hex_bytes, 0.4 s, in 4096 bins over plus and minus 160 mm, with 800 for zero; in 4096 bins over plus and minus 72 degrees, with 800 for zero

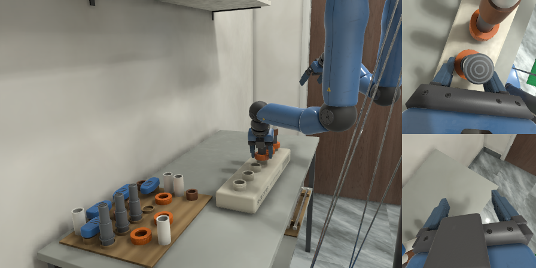R 535 194 1594, -23 71 67, 94 0 33, 94. L 228 437 1236, 12 89 44, 96 0 -27, 59. Base. Camera 542, -1 27 96, 100 5 0

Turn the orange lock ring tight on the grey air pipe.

8008008008008008000008207BE81559C7FBCB26B5800800800
